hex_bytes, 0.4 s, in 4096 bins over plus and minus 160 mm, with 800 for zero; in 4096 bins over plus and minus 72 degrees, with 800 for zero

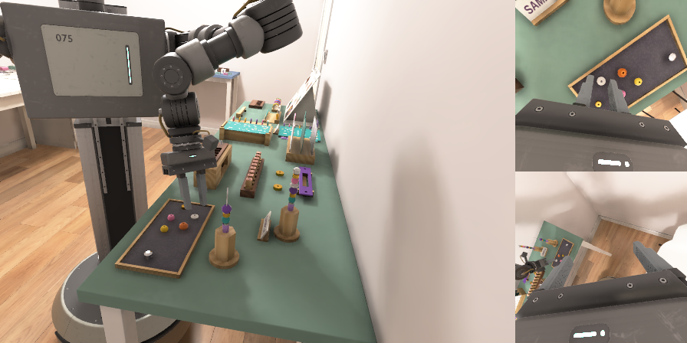R -612 68 420, 52 72 -46, -82 27 -50, 110. L -110 358 577, 20 94 -28, -81 0 -58, 27. Base. Camera 407, 4 42 91, 100 -9 0

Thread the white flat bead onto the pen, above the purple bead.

8008008008008008000007D380781280B8077F2BFF800800800
